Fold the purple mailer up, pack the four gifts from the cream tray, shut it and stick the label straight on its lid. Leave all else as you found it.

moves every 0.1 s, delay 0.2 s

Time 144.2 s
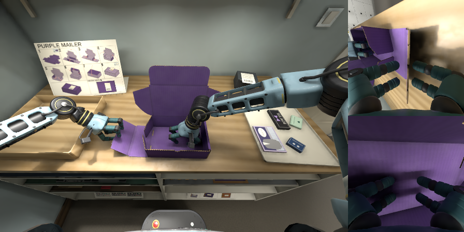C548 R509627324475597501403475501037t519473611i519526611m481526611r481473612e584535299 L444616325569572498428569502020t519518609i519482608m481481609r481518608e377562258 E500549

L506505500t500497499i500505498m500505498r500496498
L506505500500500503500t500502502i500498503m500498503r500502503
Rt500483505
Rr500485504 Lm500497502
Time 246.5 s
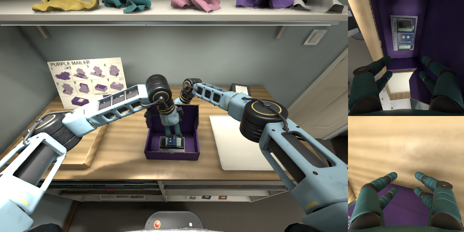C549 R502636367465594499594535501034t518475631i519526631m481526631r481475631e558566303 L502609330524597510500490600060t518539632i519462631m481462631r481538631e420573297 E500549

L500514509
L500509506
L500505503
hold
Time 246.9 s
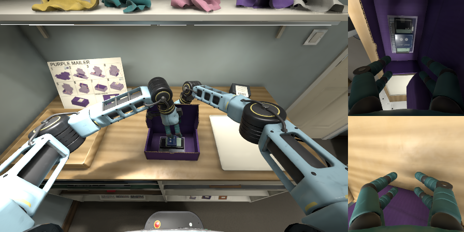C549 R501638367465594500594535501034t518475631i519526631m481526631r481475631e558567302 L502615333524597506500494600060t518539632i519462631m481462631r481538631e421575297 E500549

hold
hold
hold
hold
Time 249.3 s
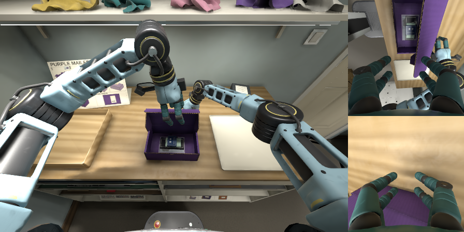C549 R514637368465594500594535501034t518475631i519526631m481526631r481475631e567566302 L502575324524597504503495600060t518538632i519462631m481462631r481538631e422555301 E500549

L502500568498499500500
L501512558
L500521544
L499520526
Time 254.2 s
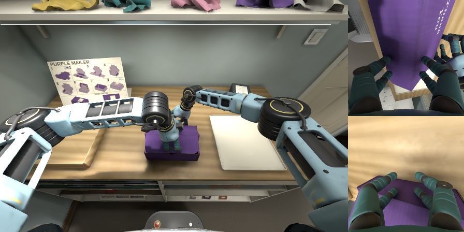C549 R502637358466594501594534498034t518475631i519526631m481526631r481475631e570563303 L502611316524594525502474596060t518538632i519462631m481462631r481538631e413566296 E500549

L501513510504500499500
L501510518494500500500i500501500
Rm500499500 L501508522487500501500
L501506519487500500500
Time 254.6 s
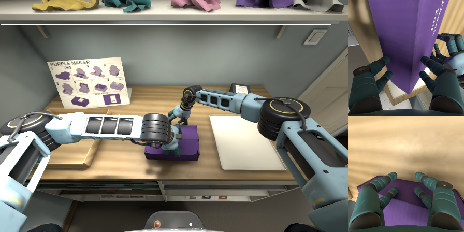C549 R502637358466594501594534498034t518475631i519526631m481526632r481475631e570563303 L502616318525591533502465594061t518538632i519460632m481462631r481538631e412569296 E500549

L500503512491500500500i500504499
Lt501500499i500506499
Lt501498499i500505500m500505500r500496500
Rm500499499 Lt500494499i500509500m500510499r500490499
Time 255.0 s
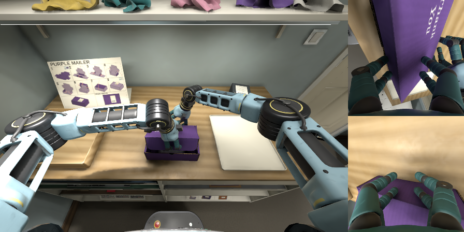C549 R502637358466594501594534498034t518475631i519526631m481526632r481475631e570563303 L502618323524594522502477597064t518538632i519458631m481461631r481538631e414569296 E500549

L500501500r500491499
Lt500495500i500507500
Lt500497500i500503500m500503500r500501500
Lt500499500i500501500m500501500r500503500
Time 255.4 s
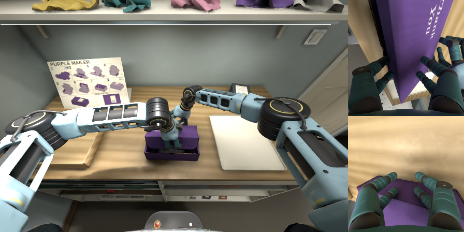C549 R502637358466594501594534498034t518475631i519526631m481525631r481475631e570563303 L502618323524595522502477597059t518537631i519461631m481465631r481531631e414569296 E500549

Rm500501500 L500502498i500499500m500500501r500504500
L500506496502500500500
L500510494504500500500t500500501r500503500
L500512491507500500500i500501500m500501499
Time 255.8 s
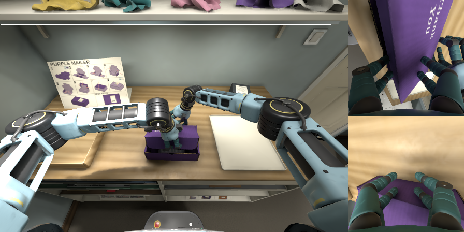C549 R502637358466594501594534498034t518475631i519526631m481525631r481475631e570563303 L502618323524594523502476597062t518537631i519459631m481463631r481534630e414569296 E500549

L500512489508501499500i500501500
L500508486t500499500m500502500r500502501
L500504485500500500500t500495499i500506500m500506500r500497500
L500502483496500500500t500491499i500509500m500508500r500493500
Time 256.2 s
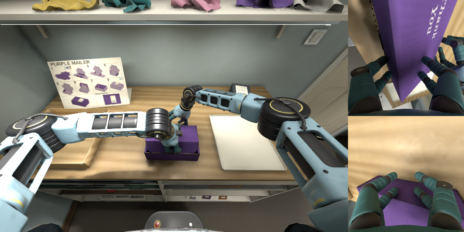C549 R502637358466594501594534498034t518475631i519526631m481526631r481475631e570563303 L502621321525592530502469595067t518540631i519457631m481462631r481535630e413570295 E500549

L500502483493500500500
L500506485491500500500i500506500r500495500
L500511488490500500500
L500516491490500500500
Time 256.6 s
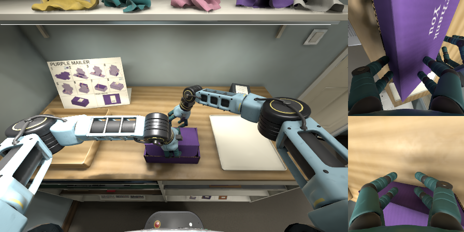C549 R502637358466594501594534498034t518475631i519526631m481526631r481475631e570563303 L502622316525593527502472596065t518541631i519460631m481465631r481534631e412571295 E500549

L500521492491500500500i500506500m500506499r500493499
L500525492492500501500
R500496502 L499529493
R501501501 L500501501500500500500t501484501
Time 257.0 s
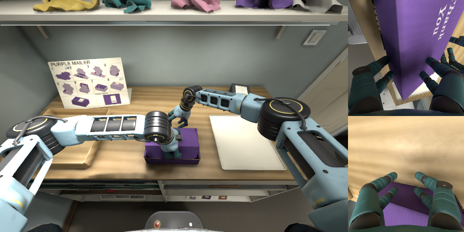C548 R502637358466594501594534498034t518475631i519526631m481526631r481475631e570563304 L502623315525594522502476597070t518548629i519462631m481467631r481540630e412572296 E500549

hold
hold
Lt500489501i500505500m500505500
hold
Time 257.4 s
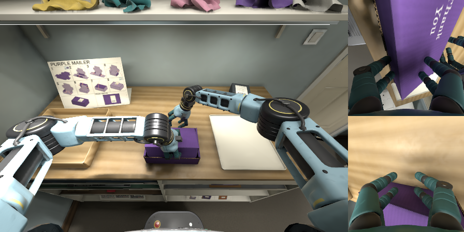C549 R502638358466594501594534498034t518475631i519526631m481526631r481475631e569563303 L502623315525594524503474597063t518541630i519462631m481467631r481533630e412572294 E500549

Li500505500m500505500
R500499499
R500489499 Lt500497500i500501500m500501500r500499500
R500473499t500501500i500499500m500499500r500501500 L501501498t500501500i500499500m500499500r500501500
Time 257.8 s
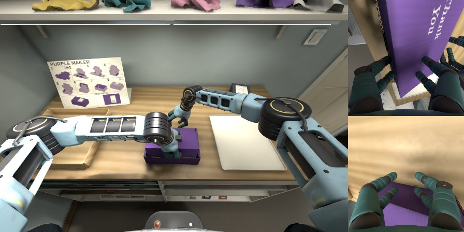C549 R502637358466594501594534498034t518475631i519526631m481526631r481475631e570563303 L502622315525594523502476597059t518540631i519464631m481468631r481529630e412572295 E500549

R504456497500501500500t500505500i500495500m500496500r500505500 L501501496t500503500i500497500m500497500r500503500
R511446493 L501502495499499500500t500505500i500495500m500495500r500506500
R523448487497507499500t500504500i500495500m500496500r500505500 L501502494497499500500t500512500i500488500m500485500r500518501
R537456481495514498500t500501500i500499500m500499500r500501500 L501502494496500500500t501514500i500488500m500484500r500519501
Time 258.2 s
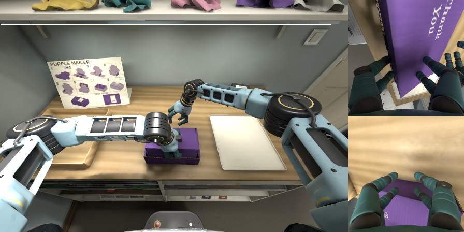C549 R503628357466594501594534497029t518478631i519523631m481524631r481477631e572559303 L502623314525594523502476597064t518542631i519462631m481466631r481531630e412572294 E500549

R548466476493520497500t500506499i500491498m500491498r500509498 L500502494494500500500t501512499
R554472473492522496500t500501500i500499500m500499500r500501500 L500501494493500500500t501508499
R556474471491523496500t500505499i500492498m500492498r500509498e546480474 L500502493490500500500t500499500
R556476469491523496500t500498501i500502501m500501501r500498501e543480471 L500504493486500501500
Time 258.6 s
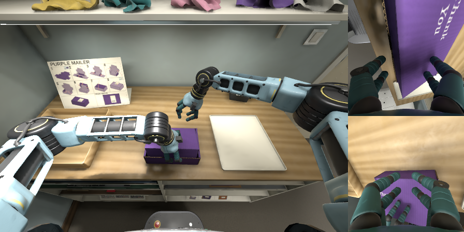C549 R517612350469595503592531477018t518483630i519517630m481518630r481483630e590548297 L502623312525595517502482598092t519558630i519450632m481450631r481549631e412573294 E500549

R554477466491525496500r500497501e542484467 L500507494483500501500t500494502
R552479462490527497500 L500508495482500500500t500492501
R549482457490531498500t500499500 L500508497485500500500
R545484451489534499500 L500506498489500500500
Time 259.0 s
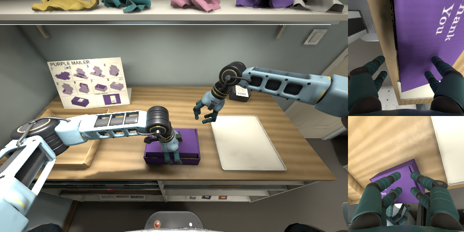C549 R536604340473596502582524449020t518481631i519518631m481518631r481482631e605542285 L502625310524597500502499600091t519557631i519449632m481450631r481550631e414574295 E500549

R538486451489534500500 L500505498t500491502i500513501m500513501r500488501
R532488454490531500500 L499505498496500500500t500484501i500525499m500524499r500476499
R522492466492523500500 Lt500498500i500498499m500498499r500502499
R512496480 L499503500m500489499r500510499
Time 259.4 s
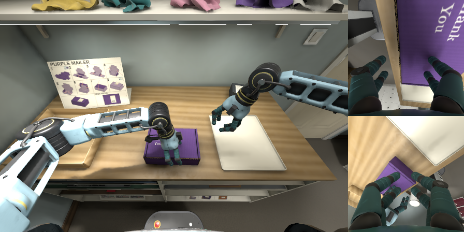C549 R550599325474596502556517419021t518481631i519518631m481519631r481481631e618543269 L502627310524597491502509600070t519547632i519460632m481460632r481540632e415575295 E500549

Lt500507499
R500500498498502500500 Lt500507500
Lt500507500
Lt500507499m500499500
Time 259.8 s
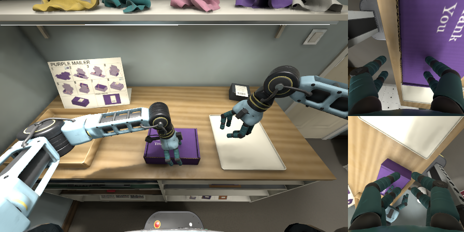C548 R553598320474596502547514413021t518481631i519518631m481519631r481481631e621544265 L502627310524597490502510600079t518547631i519451631m481451631r481549631e415575296 E500549

Lt500507499
hold
hold
Lt501505500
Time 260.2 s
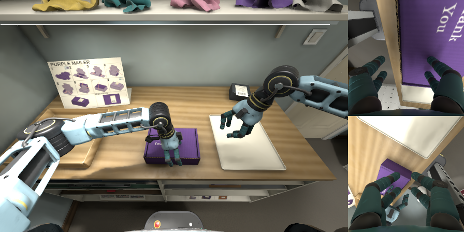C548 R553598320474596501546514412021t518481631i519518631m481519631r481481631e621544265 L502627310524597490502509600085t519551631i519450631m481449631r481550631e415575296 E500549

R499500500
R499500501
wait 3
L498500501
L496487502
L493473506t500496500i500507500m500506500r500494500
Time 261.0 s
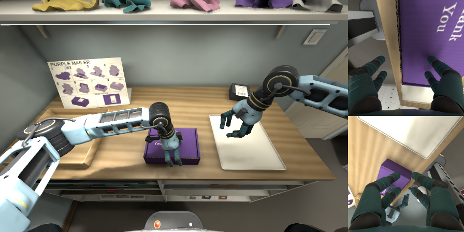C548 R553598321474596501546514412021t518481631i519518631m481519631r481481631e621544265 L502627310524597490502509600085t519551631i519450631m481449631r481550631e415575296 E500549

L482468517503500502500t500488500i500513500m500512500r500488500
L470473529507499505500t499488500i500513500m500512500r500488500
L460481537509499507500t500488500i500512500m500512500r500488500
L456485542510499507500t500488500i500512500m500512500r500488500
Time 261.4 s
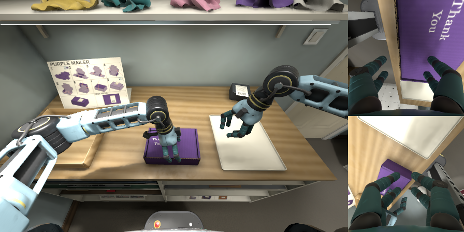C549 R553599320474596501546513412021t518481631i519518631m481519631r481481631e621544264 L500621312524597491502509600077t519548631i519455631m481454631r481545631e413572295 E500549

L454487544510499507500t500488500i500512500m500512500r500488500
L454488544510499507500t500488500i500512500m500512500r500488500
L455488544510499508500t500488500i500512500m500512500r500488500
L455488544510499508500t500488500i500512500m500512500r500488500
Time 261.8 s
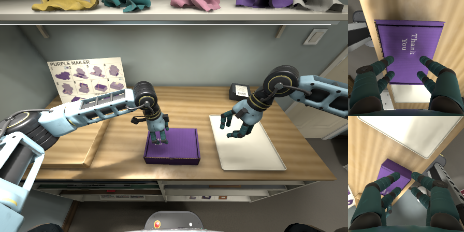C549 R553598320474596501546514412021t518481631i519518631m481519631r481481631e621544265 L486615327516599502500498600047t519533631i519470631m481468631r481531631e407566294 E500549

L455488544511499508500t500488500i500511500m500512500r500488500
L455489543510499508500t500495500i500505500m500506500r500495500
L460490538510499507500t500494500i500504500m500506500r500495500
L467492532508499506500t500496499i500505498m500505498r500495498
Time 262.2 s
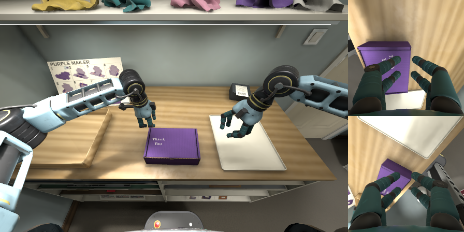C549 R553598320474596501546513412021t518481631i519518631m481519631r481481631e621544265 L471611342508599513500487599018t519518631i519484631m481482631r481517631e403562292 E500549

L478494520t500490496i500515494m500514494r500485494
L489497510503499502500t500496498i500505498m500506498r500495498
Lt500494497i500509496m500510496r500491496
Lt500503502i500493503m500495503r500506503
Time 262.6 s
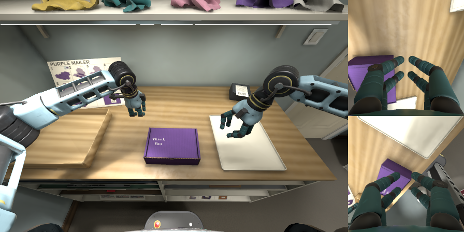C549 R553598320474596501546513412021t518481631i519518631m481519631r481481631e621544264 L458608354501598522500478598000t519509629i519494628m481493628r481507628e401560291 E500549

hold
Li500494503
Lm500497501 B499496504
Lr500501500 B496485516
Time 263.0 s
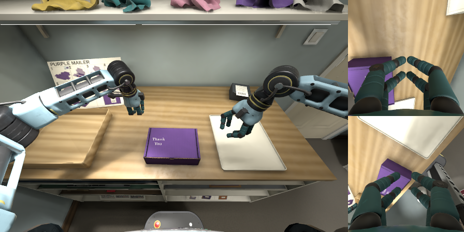C549 R553598320474596501546513412021t518481631i519518631m481519631r481481631e621544265 L458608355500597522500478597005t519511630i519490630m481490631r481511631e401560291 E500549

B492471531
R504500497500500500500 B489459542
R506500497 B488453548
B488453548
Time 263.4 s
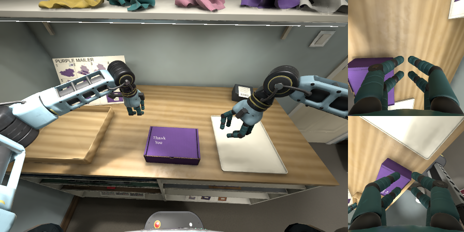C549 R554598320474597501546513412021t518481631i519518631m481519631r481481631e623544263 L459609354501598522500478598007t519511631i519488631m481488631r481512631e403560290 E500549

L499500500 B490461540
B493474527
B497489512
hold
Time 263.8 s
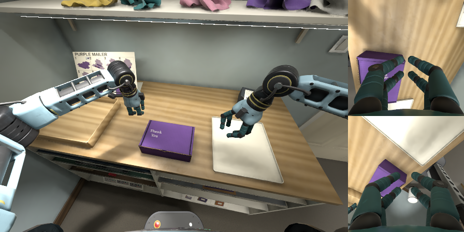C548 R552599321474596501546513412021t518481631i519518631m481519631r481481631e619544266 L457608355500597523500477597007t519511631i519488631m481488631r481512631e399560292 E500549

hold
hold
hold
hold
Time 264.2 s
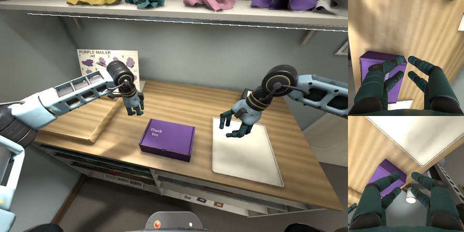C549 R553598320474597501546513412021t518481631i519518631m481519631r481481631e622544264 L458608355500597522500478597007t519511631i519488631m481488631r481512631e402560290 E500549

hold
hold
hold
R498499500500500501500
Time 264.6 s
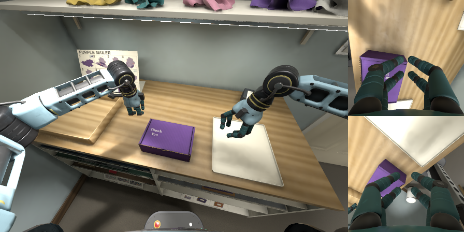C549 R553599320474597501546513412021t518481631i519518631m481519631r481481631e620544265 L458608355500597522500478597007t519511631i519488631m481488631r481512631e401560291 E500549

R494500503501499504500
R485500510503497511500
R473499520507495519500
R462495532512495527500
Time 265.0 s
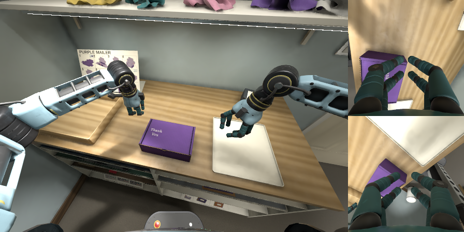C549 R552598321473596501546514413021t518481631i519518631m481519631r481481631e621544265 L458608355500597522500478597007t519511631i519488631m481488631r481512631e401560291 E500549

R457491545518497534500
R459485560524501538500
R470480576531508540500
R489479591537518537500
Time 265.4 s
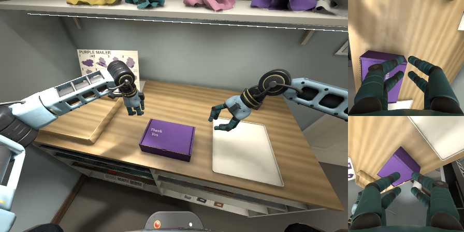C549 R541597330448585508545535418021t518481631i519519631m481519631r481481631e620547268 L458608355500597522500478597007t519511631i519488631m481488631r481512631e401560291 E500549

R517484601540529531500
R549495603540541522500
R582512596536551512500
R610531579529558501500e494540497
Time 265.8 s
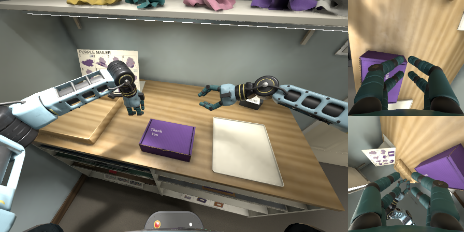C549 R533590360423547543510576436021t518481631i519519631m481519631r481481631e617556272 L458608355500597523500477597007t519511631i519488631m481488631r481512631e401560291 E500549

R628548555520561491500e494537494
R635562529509561484500e493534493
R630568503499557480500e493531493
R615566484493549480500e494527493
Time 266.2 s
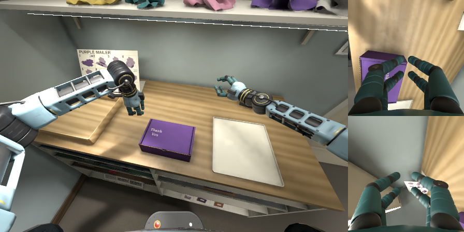C549 R565596390461517591477593472021t518481631i519519631m481519631r481481631e616569271 L458608355500597523500477597007t519511631i519488631m481488631r481512631e401560291 E500549

R592557474490540482500e494522494
R566543474490529487500e495516496
R539526481493519492500
R519512489
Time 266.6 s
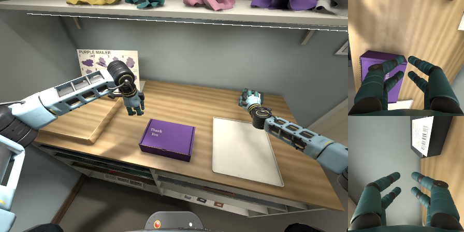C549 R606618389521522595485597481021t518481631i519519631m481519631r481481631e614578268 L458608355500597522500478597007t519511631i519488631m481488631r481512631e401560291 E500549

hold
hold
hold
hold
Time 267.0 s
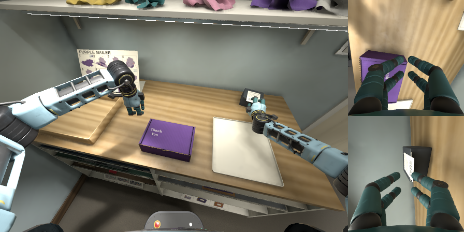C549 R617625385537526589488597477021t518481631i519519631m481519631r481481631e613580267 L458608355500597522500478597007t519511631i519488631m481488631r481512631e401560291 E500549

hold
hold
hold
R499498498
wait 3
R503506502
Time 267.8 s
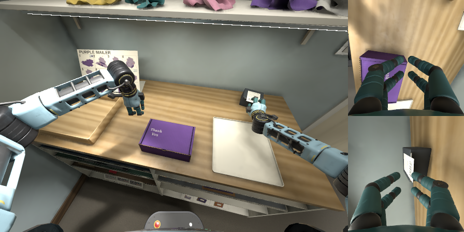C549 R617625385537526589488597477021t518481631i519519631m481519631r481481631e613580267 L458608355500597522500478597007t519511631i519488631m481488631r481512631e401560291 E500549

R506512506
R508516510
R508515513
R507511514
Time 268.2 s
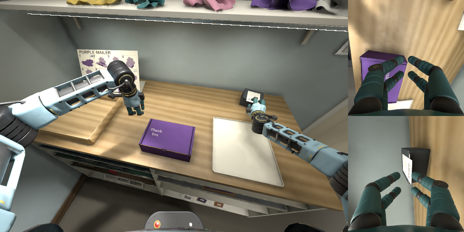C549 R619628387538526589488597477021t518481631i519519631m481519631r481481631e611582269 L458608355500597522500478597007t519511631i519488631m481488631r481512631e401560291 E500549

R507506515
R506503514500500499500
R506502513
R505502512
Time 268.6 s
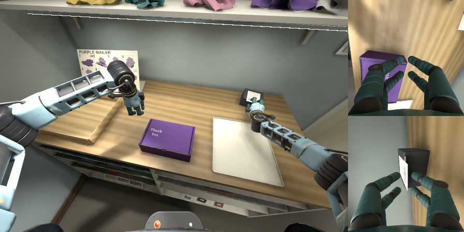C549 R622632392537526589488597477021t518481631i519519631m481519631r481481631e606584273 L458608355500597522500478597007t519511631i519488631m481488631r481512631e401560291 E500549

R504501510
R502500506
hold
hold
